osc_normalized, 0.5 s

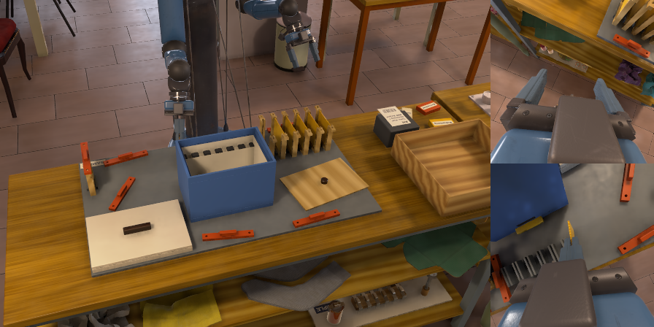R 535 -424 109, 49 -30 -82, -51 -86 1, 2. L 392 216 142, 64 0 -77, 0 -100 0, 94. Base. Camera 1832 -1006 1200, -64 42 -65, 53 85 2

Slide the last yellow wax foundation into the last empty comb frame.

[0.007, 0.017, 0.188, 0.000, 0.000, 0.000, 0.94, 0.000, 0.000, 0.000, 0.000, 0.000, 0.000, -1.00, 0.000, 0.000, 0.000]
